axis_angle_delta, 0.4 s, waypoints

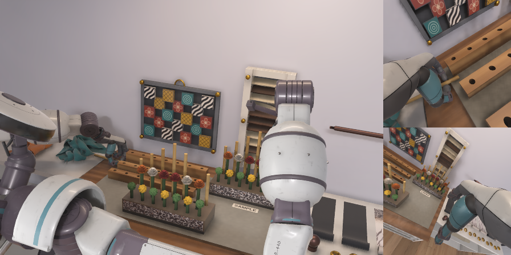R 488 -627 370, 0 0 -100, 100 0 0, 119, tips 21 -14 152, 30 130 154, 6 130 155. L 870 122 8, -3 -17 -98, -98 18 0, 5, tips 24 -40 133, 26 -75 136, 8 -54 93. Base. Camera -540 -725 860, 87 31 -38, 36 -93 5

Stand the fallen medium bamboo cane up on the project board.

left gripper: 0.0; thumb: 0.0 -0.5 0.0; index: 0.2 1.0 0.0; middle: 0.0 0.0 0.0
base: 0.0 0.0 0.0
